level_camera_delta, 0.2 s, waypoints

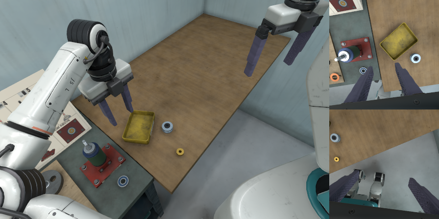R 290 342 428, 0 100 0, 95 0 32, 128. L -160 435 335, 1 100 0, 67 0 74, 56. Base. Camera 658, -4 78 63, 100 6 0

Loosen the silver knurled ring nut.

R500500500500500500500 L457492473500500501500 B500500500
